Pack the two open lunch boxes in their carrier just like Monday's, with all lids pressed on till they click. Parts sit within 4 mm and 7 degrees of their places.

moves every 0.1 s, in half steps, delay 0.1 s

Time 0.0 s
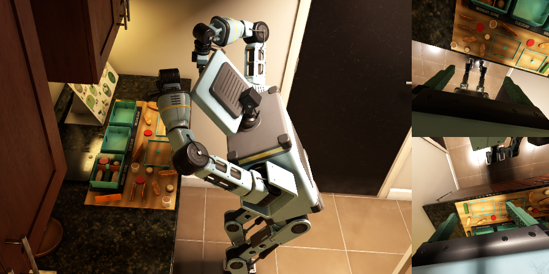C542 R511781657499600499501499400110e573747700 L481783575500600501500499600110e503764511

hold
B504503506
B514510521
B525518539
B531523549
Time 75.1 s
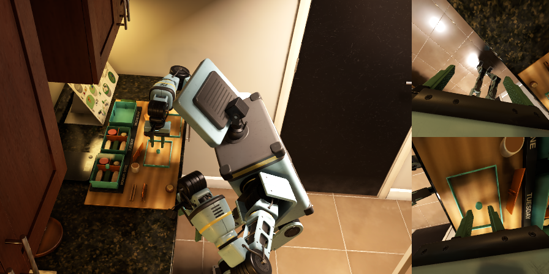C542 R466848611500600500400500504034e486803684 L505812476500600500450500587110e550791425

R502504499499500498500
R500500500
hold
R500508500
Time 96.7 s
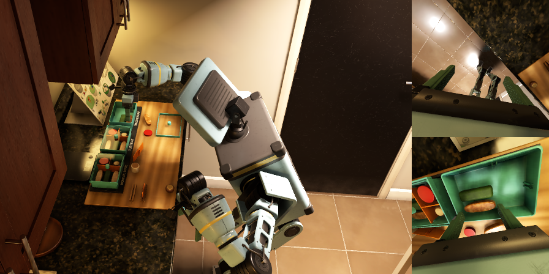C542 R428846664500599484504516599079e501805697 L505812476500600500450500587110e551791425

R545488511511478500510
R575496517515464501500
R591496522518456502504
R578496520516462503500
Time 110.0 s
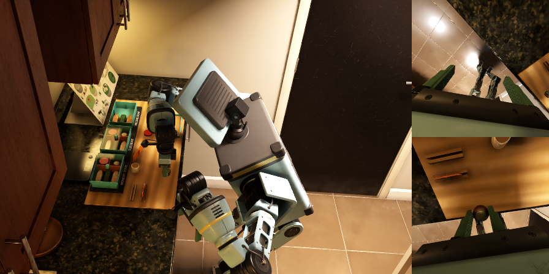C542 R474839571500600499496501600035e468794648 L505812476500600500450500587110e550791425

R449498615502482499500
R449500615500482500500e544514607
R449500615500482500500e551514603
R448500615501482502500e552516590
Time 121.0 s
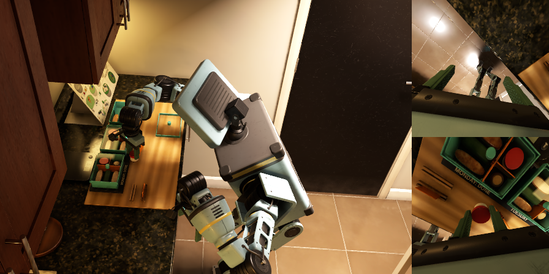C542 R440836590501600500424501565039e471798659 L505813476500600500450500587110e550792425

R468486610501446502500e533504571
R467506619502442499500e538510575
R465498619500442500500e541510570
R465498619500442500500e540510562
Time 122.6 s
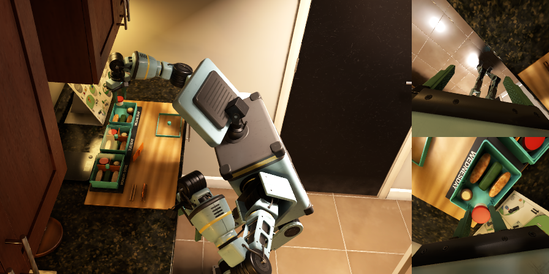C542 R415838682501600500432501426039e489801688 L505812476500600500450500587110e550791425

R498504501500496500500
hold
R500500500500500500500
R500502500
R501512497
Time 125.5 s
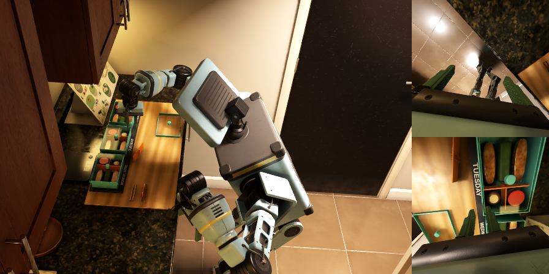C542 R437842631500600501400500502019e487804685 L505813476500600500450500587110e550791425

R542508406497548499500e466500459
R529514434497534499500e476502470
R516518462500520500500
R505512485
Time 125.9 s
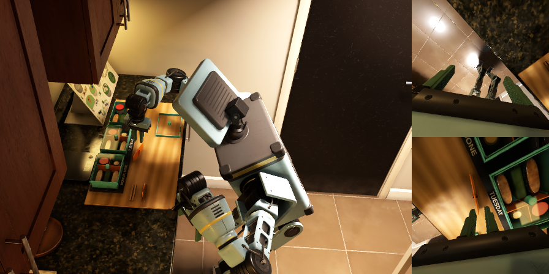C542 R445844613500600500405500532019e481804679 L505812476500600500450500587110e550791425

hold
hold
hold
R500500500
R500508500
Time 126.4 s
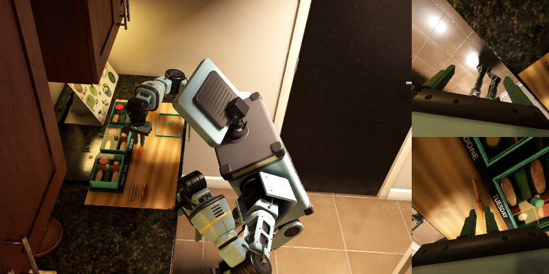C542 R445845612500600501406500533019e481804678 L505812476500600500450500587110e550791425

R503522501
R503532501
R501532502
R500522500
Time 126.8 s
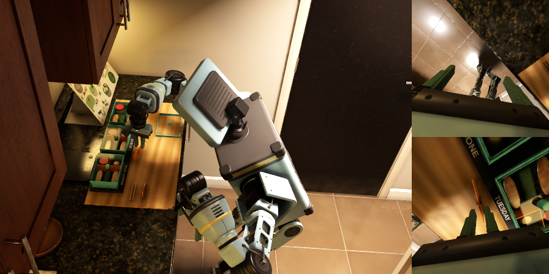C542 R445851612500600501406500533019e482806679 L505812476500600500450500587110e550791425

R500512500
hold
hold
R500498500498500501480
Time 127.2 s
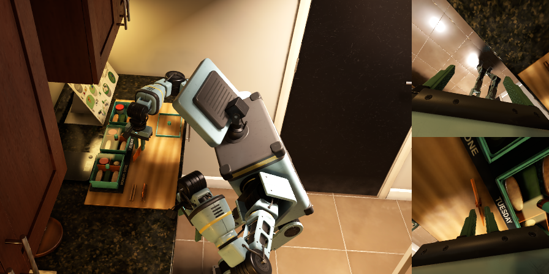C542 R445852612500600501406500533019e482807679 L505812476500600500450500587110e551791425

hold
hold
hold
hold
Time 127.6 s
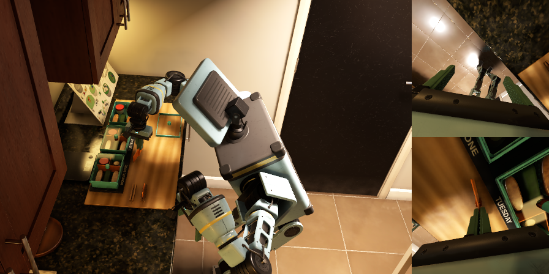C542 R445852612500600500406500533001e482807680 L505812476500600500450500587110e550791425

hold
R500484500
R500462500
R500436500
R498422505502502499500
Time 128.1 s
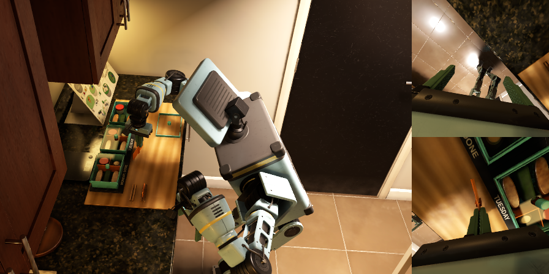C542 R445844612500600500406500533001e482804679 L505812476500600500450500587110e550791425

R488432532502520499500
R477456566504540499500e522478526
R466478598503556497500e533488539
R461490614503566497500e537498542
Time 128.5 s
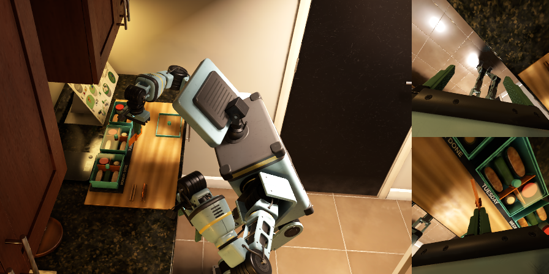C542 R441834625501600501417501556001e485800683 L505812476500600500450500587110e550791425

R458498622503572497500e535502538
R458500622504572499500
R458500622506572498500
R459502620505572496500
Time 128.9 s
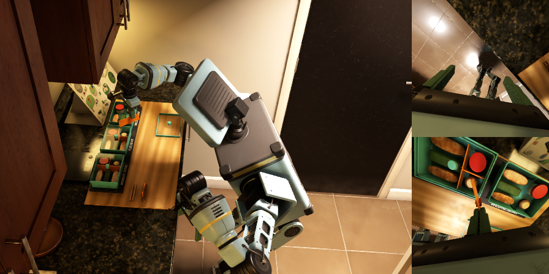C542 R432833651505600502458500591001e492800690 L505812476500600500450500587110e550791425

R459504613503568497500
R463508603501562497500
R474516574501544497500
R483518540502524499500
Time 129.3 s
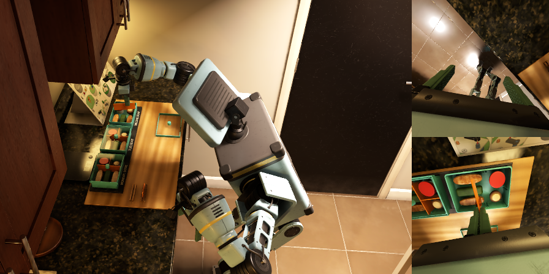C542 R425835673509600499501500600001e493801691 L505812476500600500450500587110e550791425

R490512514
R497504503500502500500
hold
R502500499500500500500
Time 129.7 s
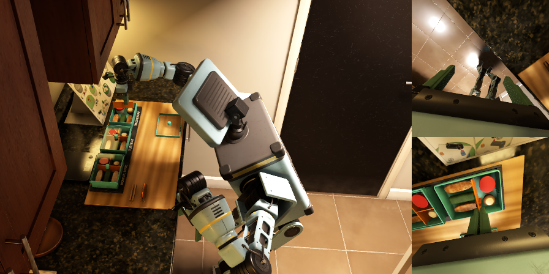C542 R424837675509600500505500600001e492802691 L505812476500600500450500587110e550791425

hold
hold
R499502498
R499504498
R499508498
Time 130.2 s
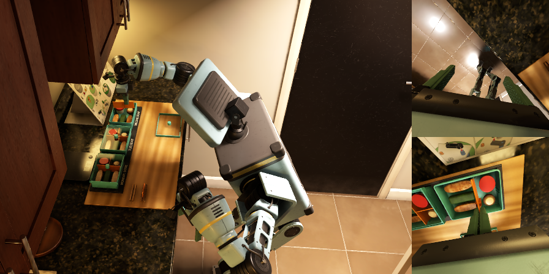C542 R424837675509600500505500600001e493802691 L505812476500600500450500587110e550791425

R500510500498500501500
R500510500
R498508501501500502500
R497506499501500502500
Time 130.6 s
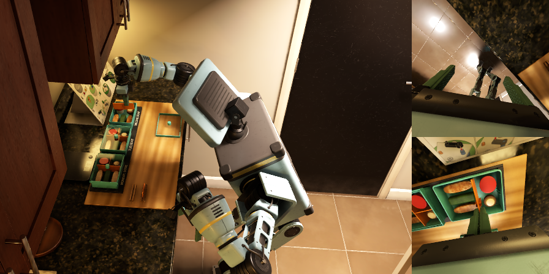C542 R424839675508600499505500600001e493803691 L505812476500600500450500587110e550791425

R500506500500500506500
R502508499499500509500
R503510501499500509500
R502510499501500508500
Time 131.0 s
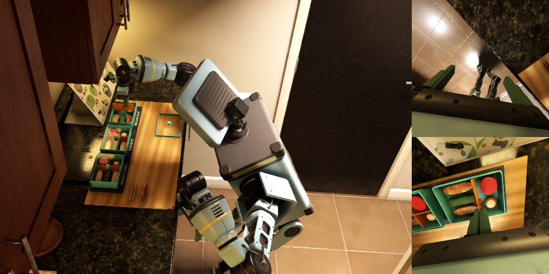C542 R424841675503600499505500600001e496804693 L505812476500600500450500587110e550791425

R502510499
R502510499
R500512500
R500512500
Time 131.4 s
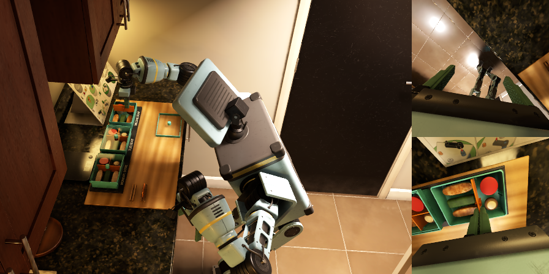C542 R425843674500600500505500600001e497805695 L505812476500600500450500587110e550791425

R500512500
R500512500
R500512500
R500510500
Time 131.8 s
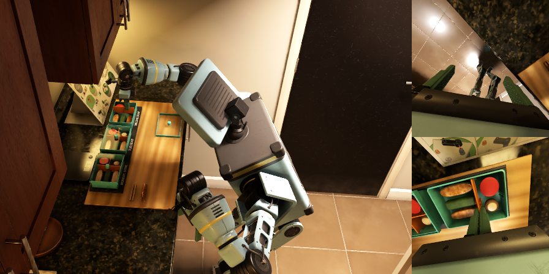C542 R425845674501600500505500600001e497805695 L505812476500600500450500587110e550791425

R500510500
R500512500
R500512500
R500512500
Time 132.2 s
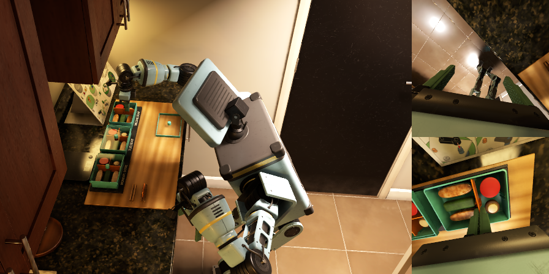C542 R425848674500600500505500600001e498806695 L505812476500600500450500587110e550791425

R500510500
R500510500e508496504
R500508500
hold
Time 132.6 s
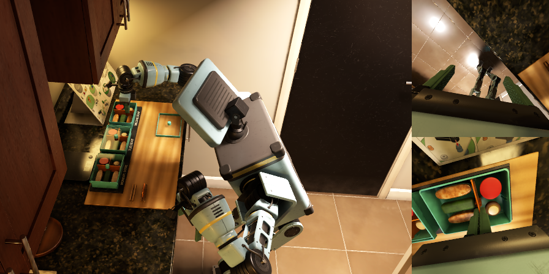C542 R425850675500600500505500600001e498806695 L505812476500600500450500587110e551791425

hold
hold
R500502500500500500511
hold
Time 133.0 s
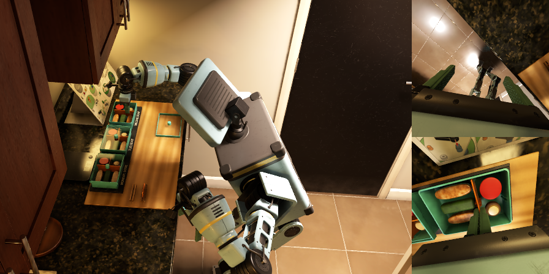C542 R425850675500600500505500600008e498806696 L505812476500600500450500587110e551791425

hold
hold
R500496500
R500482500
R502466493500498500500
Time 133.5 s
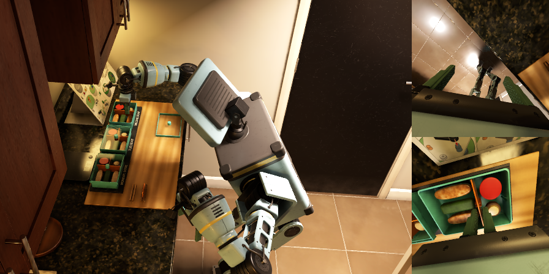C542 R425850675500600500505500600012e498805695 L505812476500600500450500587110e551791425

R510458464500488500500
R519460431500474500500
R527474399500462500500
R532488378500456500503
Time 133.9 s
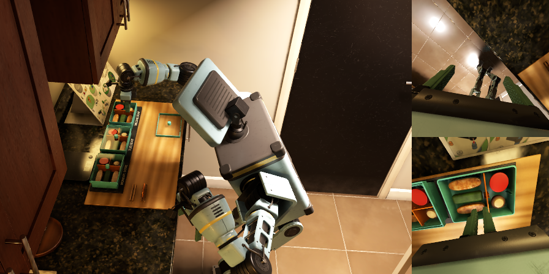C542 R427841665500600500492500600012e496804694 L505812476500600500450500587110e551791425

R535498368500452500500e469492473
R535500368499452498500
R533500369499452498500
R533502369499452498500
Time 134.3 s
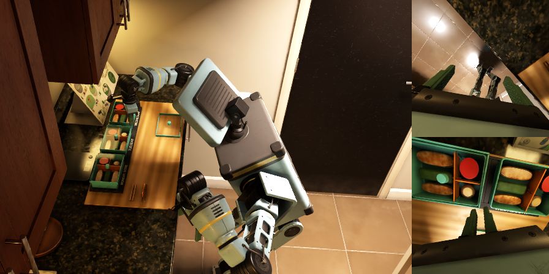C542 R434841636500600500458500591015e488803686 L505812476500600500450500587110e551791425

R533502371500452500500
R535500370500452500500e450490433
R535500368498452501500e451486424
R533500369497452499503
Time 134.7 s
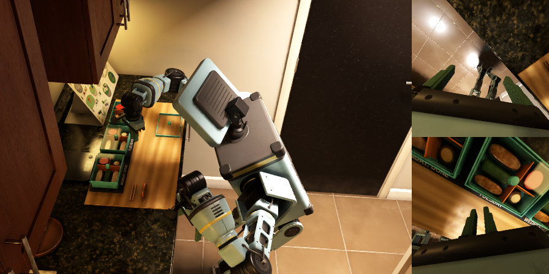C542 R441841608500600501429500570015e477801672 L505812476500600500450500587110e551791425

R533500369499452498500
R533502371500452500500
R533500369500452500500
R531500371500454500500
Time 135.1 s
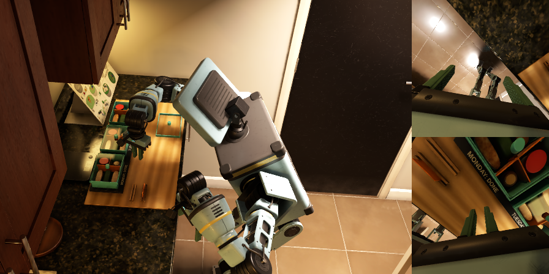C542 R448841580500600500408500540018e467800649 L505812476500600500450500587110e551790425

R531502376500456500500
R528508390498460501500e491492399
R520514420498470501500
R511516455498484501500
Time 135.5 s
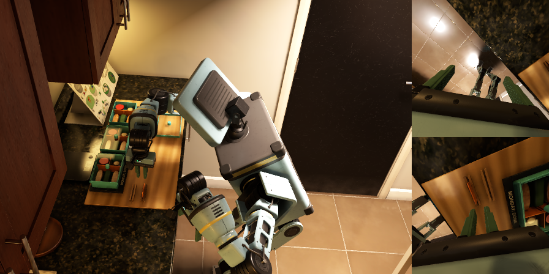C542 R455842554500600501401500510018e465799628 L505813476500600500450500587110e550791425

R503510484498494501500
hold
R500500500
hold
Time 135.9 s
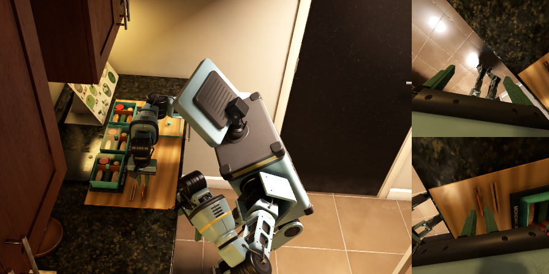C542 R455844551500600500400500505018e465800626 L505812476500600500450500587110e550791425

R500502500
R500516500
R501530502500498500500
R501534502
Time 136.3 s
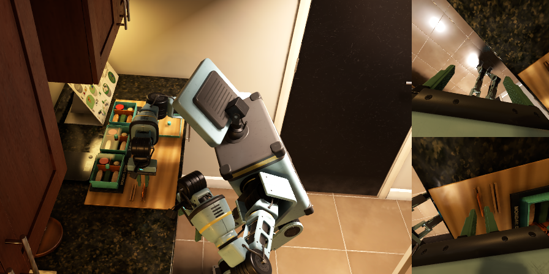C542 R456846550500600500400500505018e465802627 L505812476500600500450500587110e550791425

R500526500
R500514500
hold
hold
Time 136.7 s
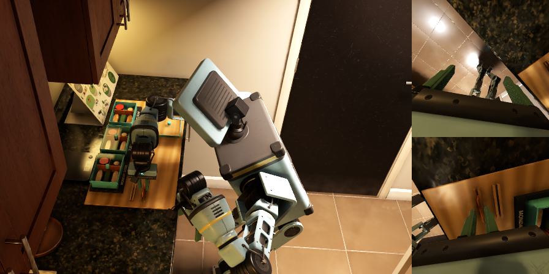C542 R456851551500600500400500504018e465804627 L505812476500600500450500587110e550791425

R500500500499500498481
hold
hold
hold
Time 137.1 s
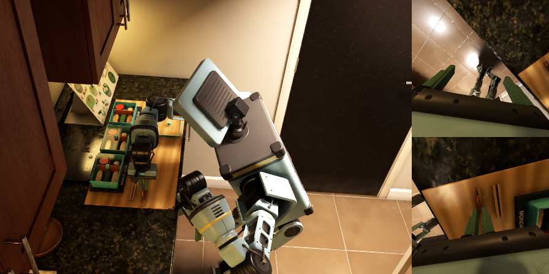C542 R456851551501600500400501504002e465804627 L505812476500600500450500587110e550791425

hold
hold
R500484500
R499462503
